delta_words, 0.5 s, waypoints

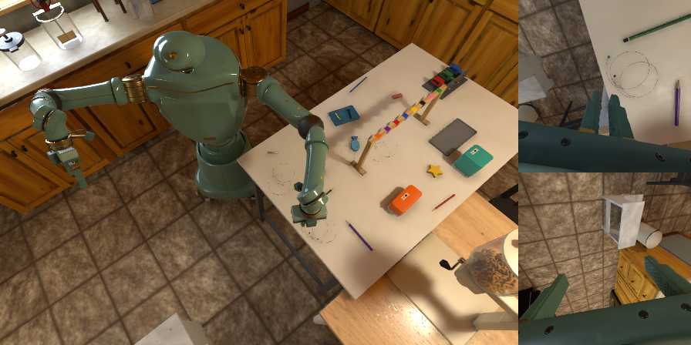R -669 843 446, -1 87 -48, 73 -33 -60, 110. L 106 1016 330, -1 100 -4, 99 2 14, 13. Base. Camera 1153, -5 88 47, 100 6 0

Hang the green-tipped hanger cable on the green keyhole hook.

R right 0 L left 1 down 103 near 1 tipaway 2 ccw 12 B500500500
